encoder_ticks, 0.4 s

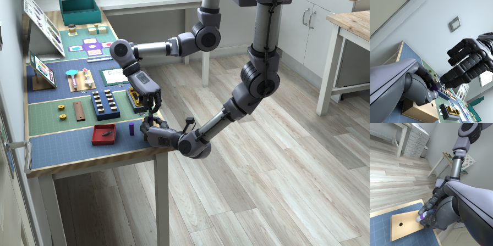R joints 1 -3 88 -155 114 51, 298 -85 121, 0 0 -100, -71 71 0, 14, tips 15 32 124, 22 61 125, 5 62 125, -11 40 66, -27 38 59. L joints -11 -9 56 119 -56 -58, 298 -78 75, 14 -99 0, -99 -14 0, 9, tips 15 -34 124, 21 -59 126, 5 -59 124, -12 -43 55, -28 -40 51. Torso joints 707. Base. Camera 444 1184 854, -18 -83 -53, -98 21 1
2055,2015,3046,284,3342,2623,14,15,32,124,22,61,125,5,62,125,-11,40,66,-27,38,59,1928,1945,2682,3407,1413,1392,9,15,-34,124,21,-59,126,5,-59,124,-12,-43,55,-28,-40,51,707,0,0,2048

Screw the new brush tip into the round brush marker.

2055,2017,3044,287,3338,2629,5,15,36,124,21,56,125,5,57,125,-11,40,65,-27,38,58,1928,1945,2680,3407,1413,1391,0,17,-60,114,21,-43,120,5,-47,118,-12,-43,56,-27,-40,50,707,0,0,2048
